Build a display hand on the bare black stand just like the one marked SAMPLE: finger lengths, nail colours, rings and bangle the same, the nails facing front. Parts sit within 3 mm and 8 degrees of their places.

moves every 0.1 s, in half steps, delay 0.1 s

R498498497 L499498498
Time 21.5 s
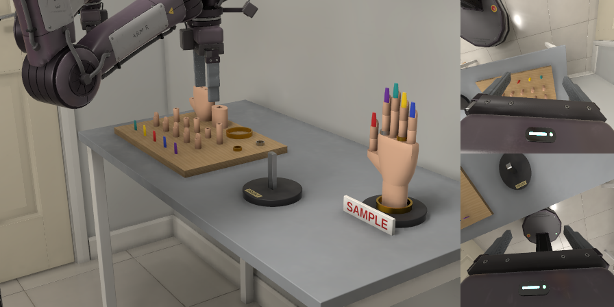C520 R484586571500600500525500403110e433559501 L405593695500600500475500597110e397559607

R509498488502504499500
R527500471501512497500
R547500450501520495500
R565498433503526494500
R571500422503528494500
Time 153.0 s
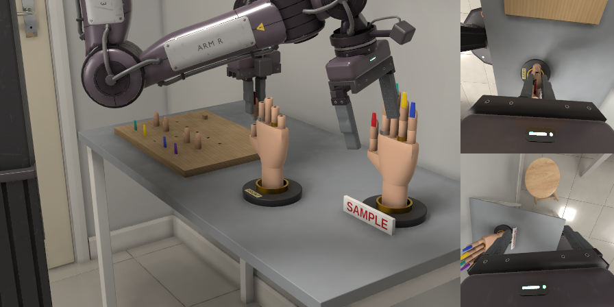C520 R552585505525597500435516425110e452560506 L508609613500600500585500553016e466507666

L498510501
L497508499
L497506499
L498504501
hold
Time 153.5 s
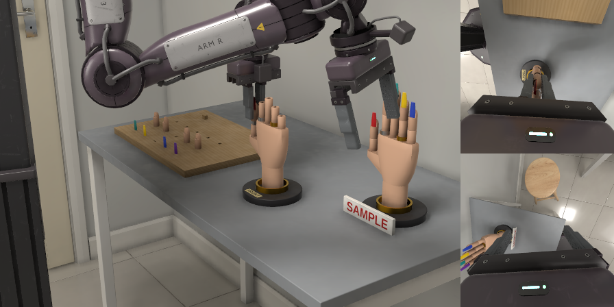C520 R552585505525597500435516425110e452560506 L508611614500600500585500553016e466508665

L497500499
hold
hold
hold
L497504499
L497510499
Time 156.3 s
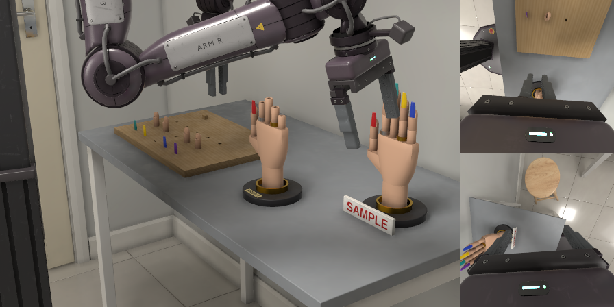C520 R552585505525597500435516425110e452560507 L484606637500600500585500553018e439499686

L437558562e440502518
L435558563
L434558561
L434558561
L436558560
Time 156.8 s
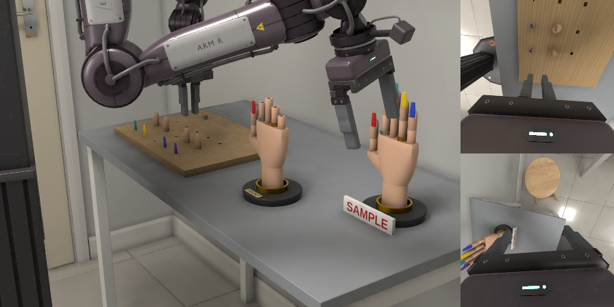C520 R552585505525597500435516425110e452560506 L468621653500600500585500553018e426500689

L440554559
L443550552
L457536539
L472524525
L487510511
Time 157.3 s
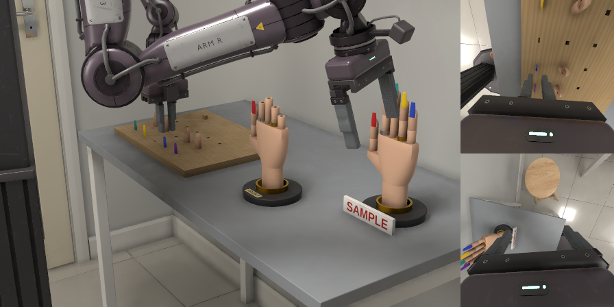C520 R552585506525597499435516425110e452560506 L452636668500600500585500553018e418502689

hold
L499498498
hold
L499500498
L498514496
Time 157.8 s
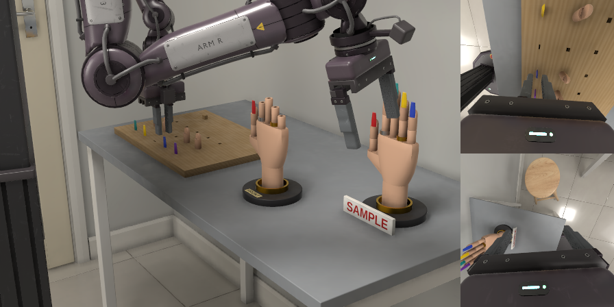C520 R552585506525597499435516425110e452560506 L451637670500600500585500553018e417503689

L498526496
L500522496
L499512498
L499504498
hold
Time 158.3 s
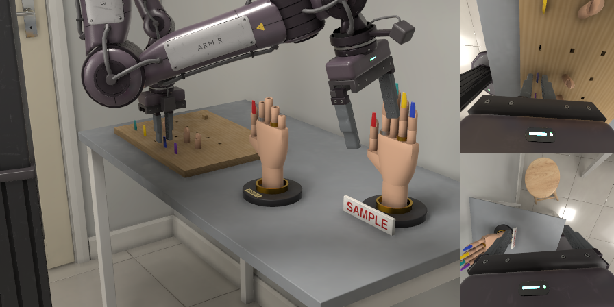C520 R552585506525597499435516425110e452560506 L451642670500600500585500553018e420506688

hold
L499498498500500500482
hold
hold
hold
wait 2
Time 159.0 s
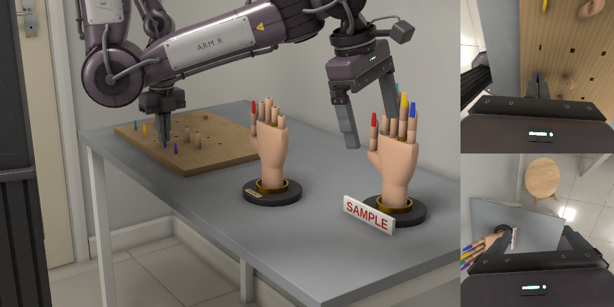C520 R552585506525597499435516425110e452560506 L451642670500600500585500553003e420506688

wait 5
L498498496
hold
hold
L499482498
L503466501
L518450509
L532442520
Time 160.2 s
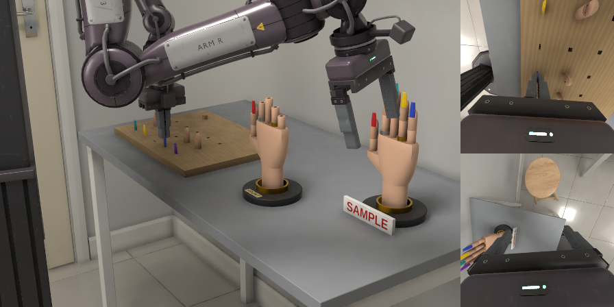C520 R552585506525597499435516425110e452560506 L452637670500600500585500553003e417502689

L545450527
L547466528
L540484523
L528496515
L513500505
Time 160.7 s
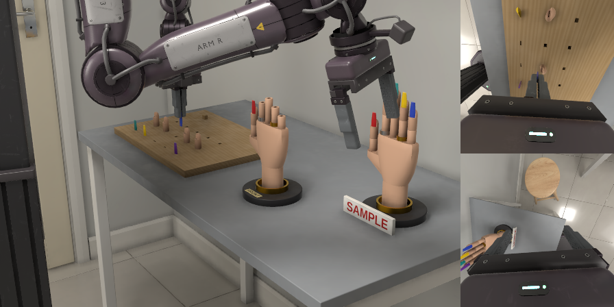C520 R552585506525597499435516425110e452560506 L463628677500600500585500553003e418500690

L503498501
hold
hold
L497510499
L496522500
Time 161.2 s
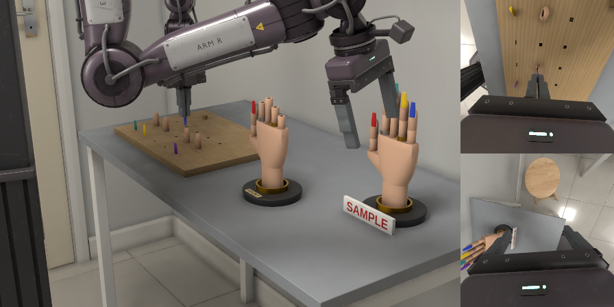C520 R552585506525597499435516425110e452560506 L464628678500600500585500553003e419500690

L497522499
L499514498
L499510498
L499506498
L499504498
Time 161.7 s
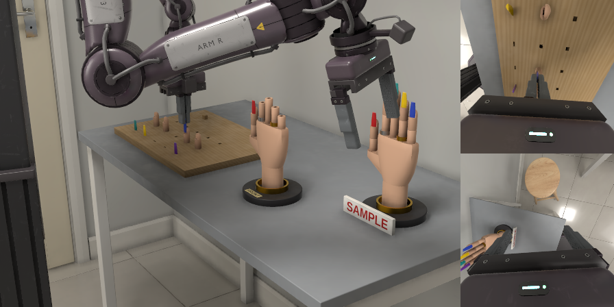C520 R552585506525597499435516425110e452560506 L464634678500600500585500553003e421503689

L499504498
hold
hold
hold
L496502497
L496506497
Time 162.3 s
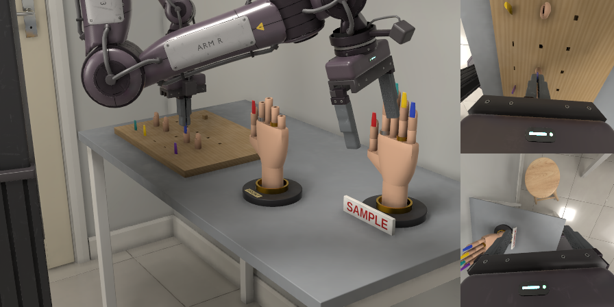C520 R552585506525597499435516425110e452560506 L464635678500600500585500553003e422503689

L499506498
L501504497499500498528
hold
hold
hold
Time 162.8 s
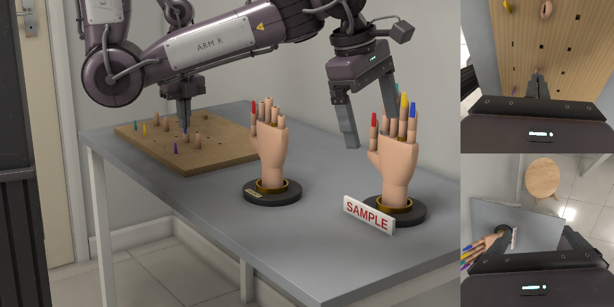C520 R552585506525597499435516425110e452560506 L464636678500600500584500554003e422504689

hold
hold
hold
hold
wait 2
L503528501
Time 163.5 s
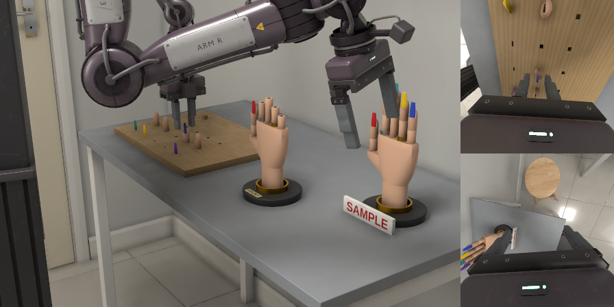C520 R552585506525597499435516425110e452560506 L464636678500600500585500553031e422504688

L504552503
L502542499
L501518497
L499504498
hold
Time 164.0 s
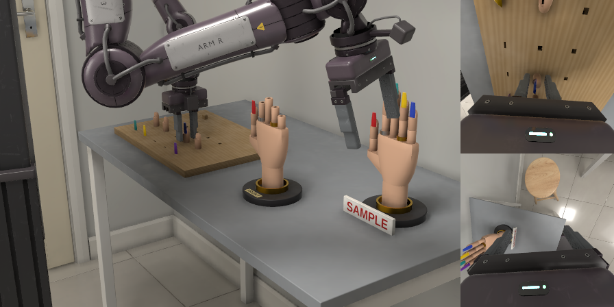C520 R552585506525597499435516425110e452560506 L465645679500600499585500553031e427510686

hold
L498498496501500502469
L499498498
hold
hold
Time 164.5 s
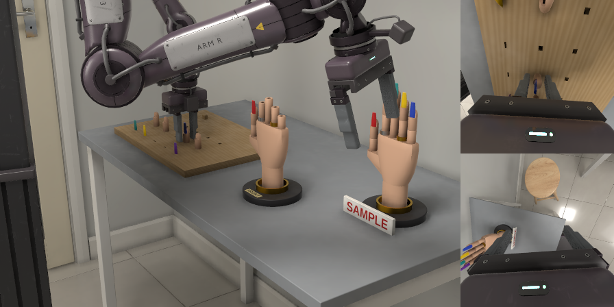C520 R552585506525597499435516425110e452560506 L465645679500600500585500553031e427510686

hold
hold
hold
hold
L498474496
L501450493
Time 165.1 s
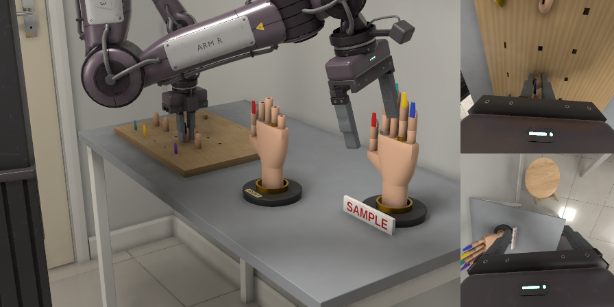C520 R552585506525597499435516425110e452560506 L465644679500600500585500553016e426509687

L513432476e485462514
L526424454e496464511
L540428436500500500500
L547438428
L549444422
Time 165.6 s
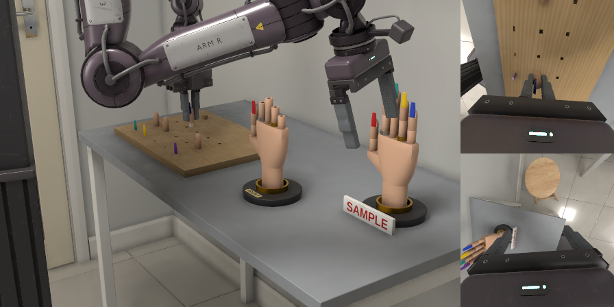C520 R552585506525597499435516425110e452560506 L471626668500600500584500554016e425501689

L551446422
L549446422
L549446422e560494486
L548446421
L548446421
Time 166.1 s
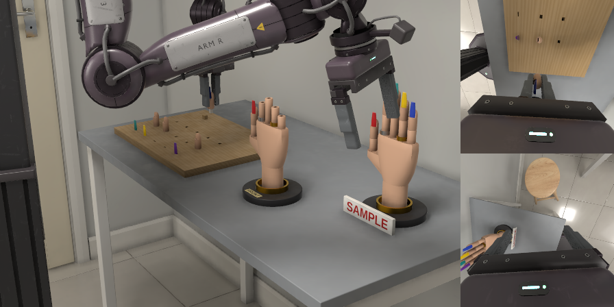C520 R552585506525597499435516425110e452560506 L484613649500600500584500553016e435501687

L549446422
L549446422
L548448421
L549448422e575488454
L550452420e579474448
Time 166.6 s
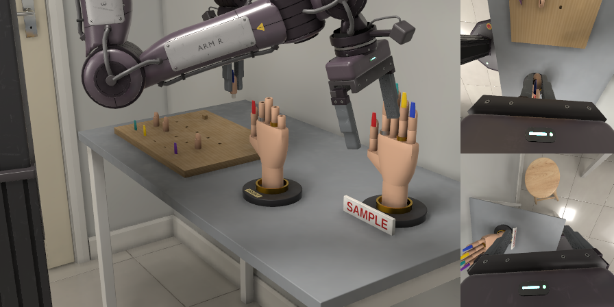C520 R552585505525597499435516425110e452560506 L498598627500600500584500553016e453500679

L551458419e579468439
L552468416e578464428
L551476414e571472423
L551492417e558496423
L546506426e546510426
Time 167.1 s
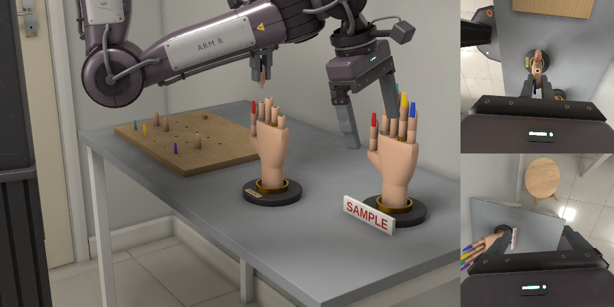C520 R552585505525597500435516425110e452560506 L514588602500600500585500553016e477492657

L533514446
L520516468
L507508488
hold
L496498502
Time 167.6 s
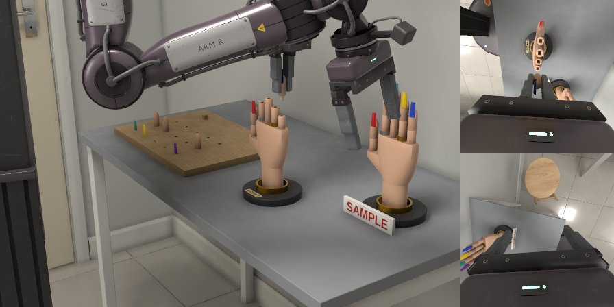C520 R552585505525597500435516425110e452560506 L521591591500600500585500553016e482494648

hold
hold
hold
L496500502
L496500504
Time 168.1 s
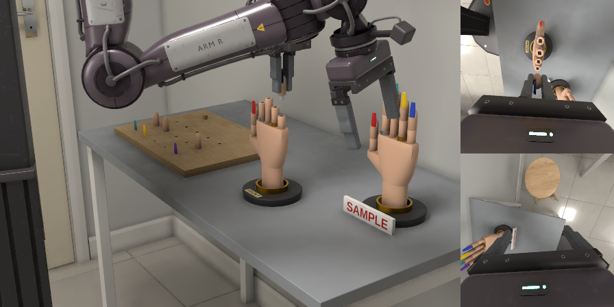C520 R552585505525597500435516425110e452560506 L521591591500600500585500553016e482494648

hold
hold
hold
L498524501
L498546501500502500500
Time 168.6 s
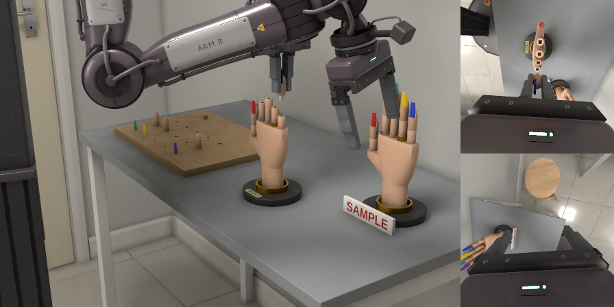C520 R552585505525597500435516425110e452560506 L521591592500600500585500553016e482495648

L496538500
L498518501
L498508501
L496506502
L496506502
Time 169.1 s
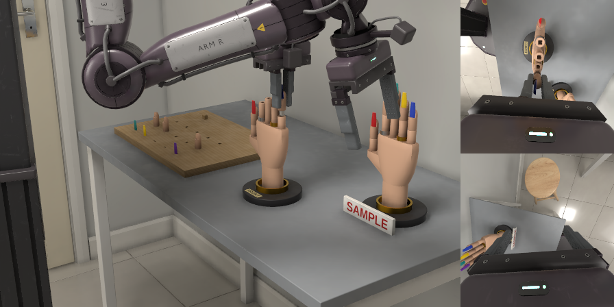C520 R552585505525597500435516425110e452560506 L521599592500600500585500553016e482499646

L496506502
hold
hold
hold
L498504501
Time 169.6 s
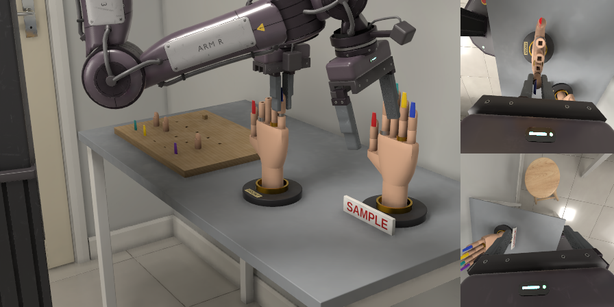C520 R552585505525597500435516425110e452560506 L521600592500600500585500553016e482500646

L498510501
L498508501
L498504501502500499513
hold
hold
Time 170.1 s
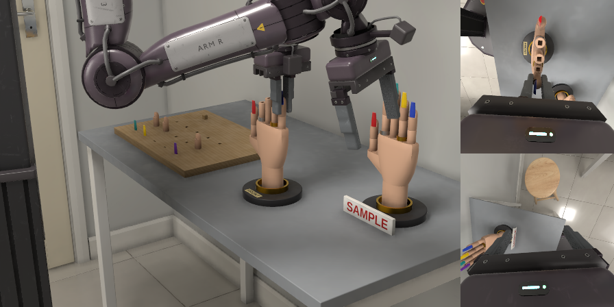C520 R552585505525597500435516425110e452560506 L521602592500600501585500553016e482501645

hold
hold
hold
hold
hold
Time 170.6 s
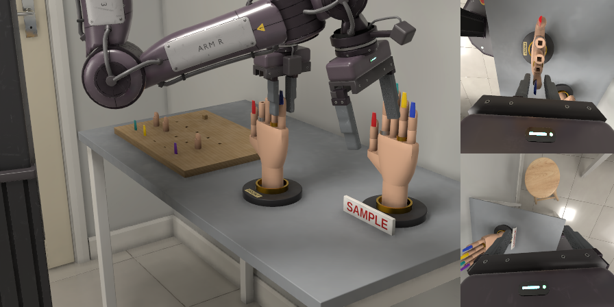C520 R552585505525597500435516425110e452560506 L521602592500600501585500553029e482501645

L498472501
L498442501
L496416502e500448518
L492406506e500428518
Re508504498 L476422528500500500500e489430532
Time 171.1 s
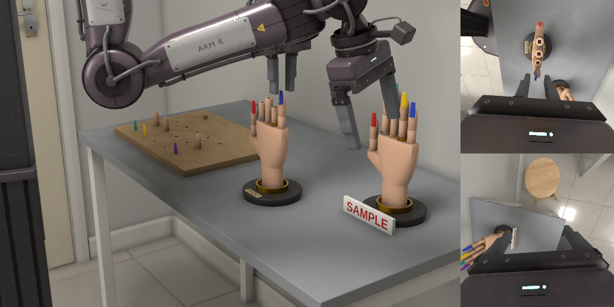C520 R552586505525597500435516425110e452561506 L521586592500600500585499553029e482490649

L457454548500500500489e475442548
L441490569e460470564
L431518581498500501500e448498575
L429534582e442510573
L432540580e442516564
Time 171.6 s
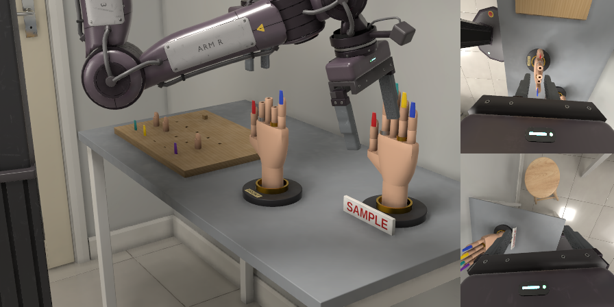C520 R552585505525597500435516425110e452560506 L506584611500600500585500553018e470483667

L433546577e441514560
L434548575
L434548575
L432546576
L432546576
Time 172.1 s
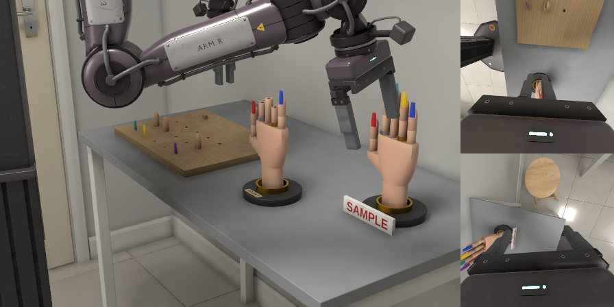C520 R552585505525597500435516425110e452560506 L490596630500600500585500553018e455487679

L433546577e412522539
L434546575e404532532
L434546575e407526524
L435548577e419512516
L435546577e419514508
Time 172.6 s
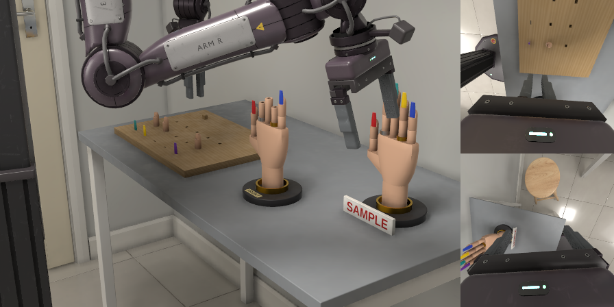C520 R552585506525597500435516425110e452560506 L472610651500600500585500553018e430493689

L434546575500498500500
L434546575
L436546574
L433546573
L434546575
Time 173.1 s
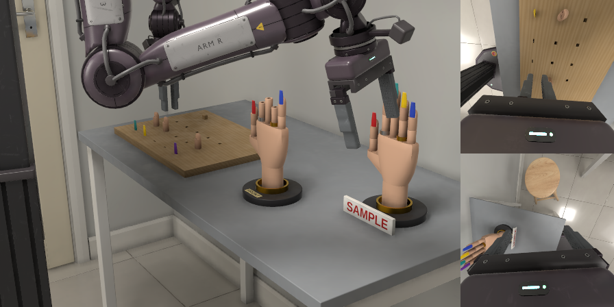C520 R552585506525597499435516425110e452560506 L452624675500600500585500553018e409495691

L436544574
L439544570e482514495
L443540566e489516496
L453530550
L473518531
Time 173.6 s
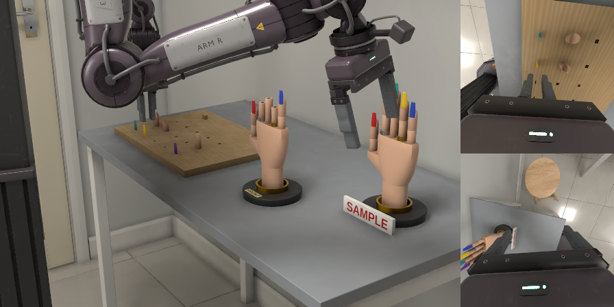C520 R552585506525597499435516425110e452560506 L437636693500600500585500553018e405497690

L486506512
L496500502
hold
hold
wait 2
L498498496
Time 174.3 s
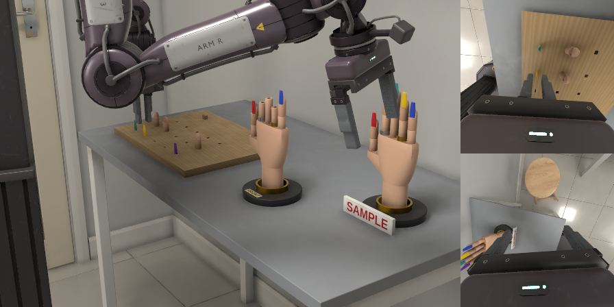C520 R552585506525597499435516425110e452560506 L435637696500600500585500553018e406498690

L499496494
hold
hold
hold
L499514498
L501528497
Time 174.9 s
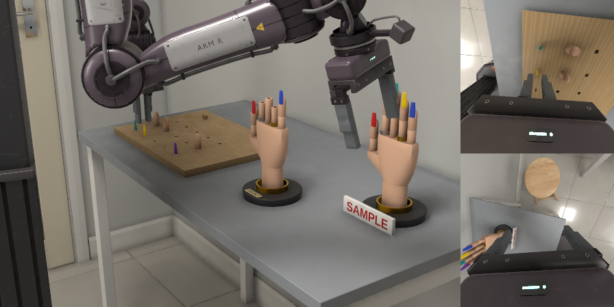C520 R552585506525597499435516425110e452560506 L435637695500600500585500553018e405498690

L501524497
L499512498
L499504498
hold
hold
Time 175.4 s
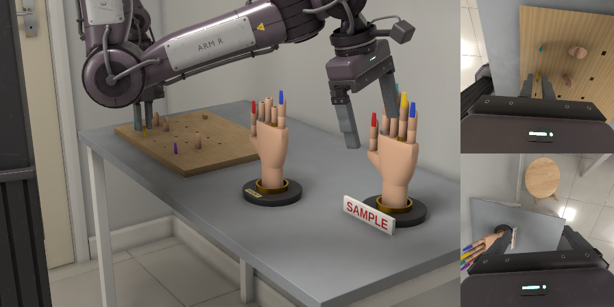C520 R552585506525597499435516425110e452560506 L435642695500600500584500553018e409502689

L499498498500500500482
hold
hold
hold
hold
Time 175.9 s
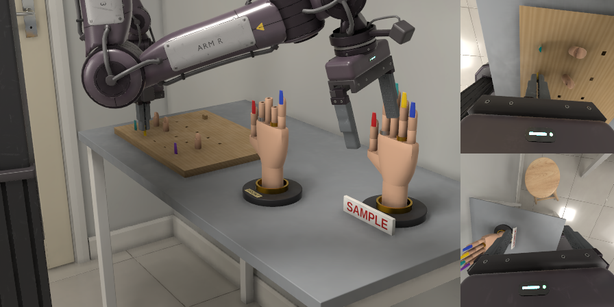C520 R552585506525597499435516425110e452560506 L435642695500600500584500553003e409502689

hold
L499482498
L503464501
L518450509
L531444518
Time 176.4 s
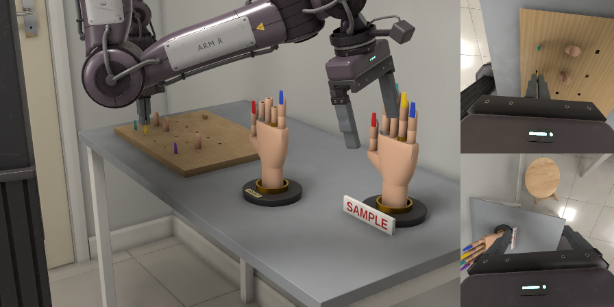C520 R552585506525597499435516425110e452560506 L436637696500600500584500553003e407499690

L545450527
L547464528
L538482523
L527496514
L512500505
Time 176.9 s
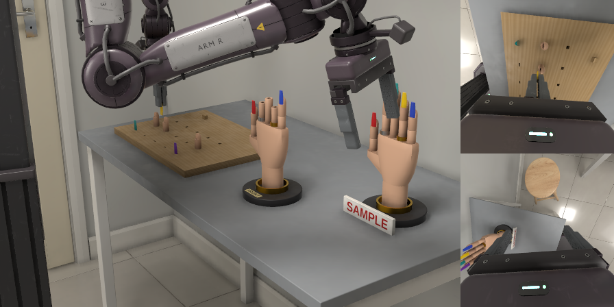C520 R552585506525597499435516425110e452560506 L448628703500600499585500553003e407496690

L503498501502500499500
hold
hold
L499510498
L499522498
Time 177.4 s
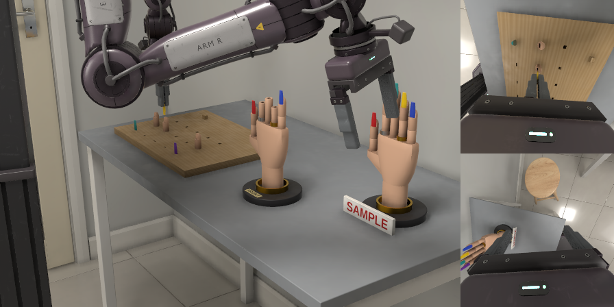C520 R551585506525597499435516425110e452560506 L448628703500600500585500553003e407496690

L498522496
L499516498
L498510496
L496506497
L497504499
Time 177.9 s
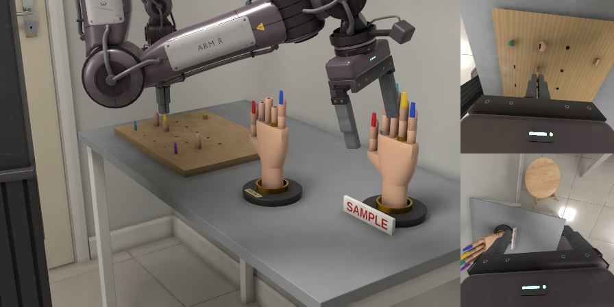C520 R552585506525597499435516425110e452560506 L448634703500600500585500553003e411500690

L499504498
hold
hold
L499498498
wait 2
L499502498
L499506498
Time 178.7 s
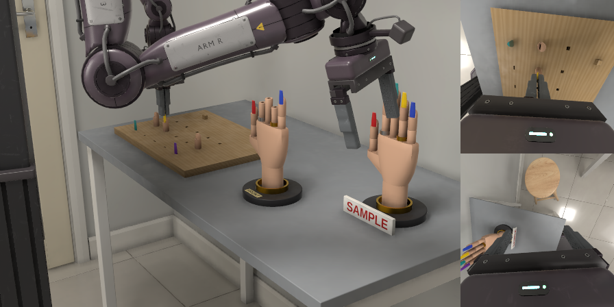C520 R552585506525597499435516425110e452560506 L448635703500600500585500553003e411500690

L498504496
L498502496500500500528e513500500
hold
L499500498
hold
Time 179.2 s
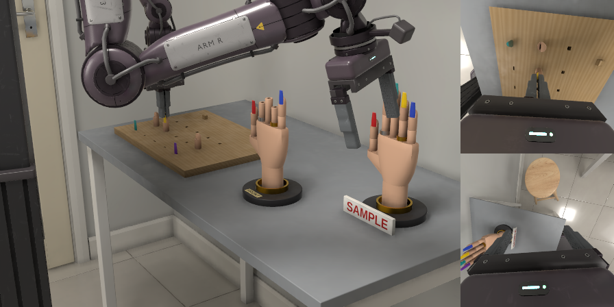C520 R552585505525597499435516425110e452560506 L448636703500600500585500553004e413500690

hold
hold
hold
hold
L503526501
L505552502
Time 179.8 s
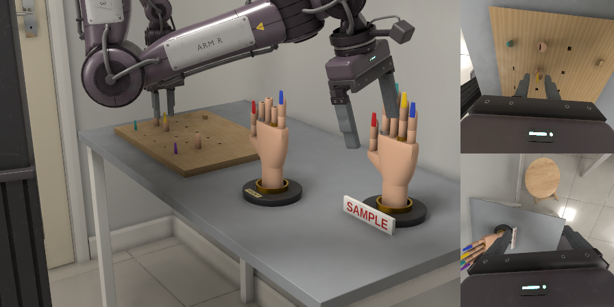C520 R552585506525597499435516425110e452560506 L448637703500600500584500554031e415502689

L504542500
L500518500
hold
hold
L499498498500500500469
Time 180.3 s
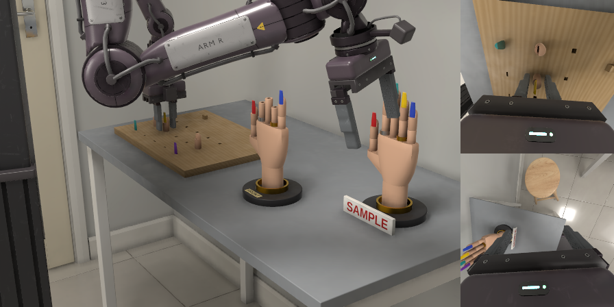C520 R552585506525597499435516425110e452560506 L449645704500600500585500553031e419507688

hold
hold
hold
hold
hold
